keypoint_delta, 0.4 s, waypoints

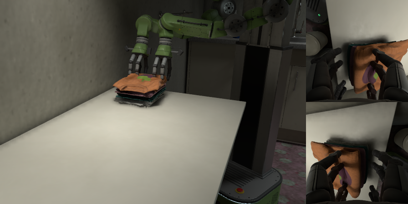R -69 338 1387, -12 94 -33, 33 35 88, 75, tips 19 -46 149, 18 46 148, -18 46 149, -18 -44 149. L 48 338 1342, -9 97 -24, -35 -25 -90, 75, tips 18 46 149, 18 -46 149, -18 -46 149, -18 44 149. Base. Camera 426, 1 33 94, 100 -2 0

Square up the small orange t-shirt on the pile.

R501496502493492478510508525t500487498i500513498m500513498r500486497 L501497503492493476509506523t500513497i500487498m500488499r500514498 B500500500
